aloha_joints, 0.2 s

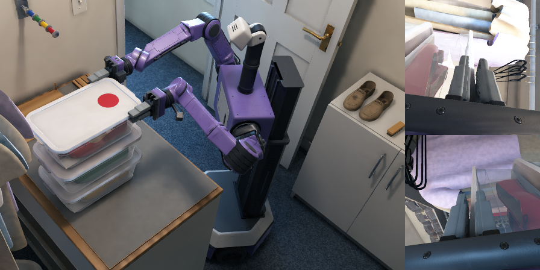R joints 157 -8 31 78 -29 14 -74, 652 116 1183, 80 60 1, 1 0 -100, 13. L joints 153 50 63 121 -93 -124 40, 517 290 1181, 80 61 1, 0 -1 100, 13. Torso joints 551. Base. Camera 544 1338 2204, -17 -67 -72, -98 14 11
[2.666, 0.865, 1.099, 2.107, -1.631, -2.160, 0.705, 0.14, 2.743, -0.144, 0.547, 1.354, -0.507, 0.250, -1.290, 0.14, 0.551, 0.000, 0.000, 0.000]

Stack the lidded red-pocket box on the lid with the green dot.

[2.667, 0.860, 1.095, 2.106, -1.635, -2.170, 0.714, 0.00, 2.745, -0.140, 0.548, 1.362, -0.512, 0.269, -1.295, 0.00, 0.551, 0.000, 0.000, 0.000]
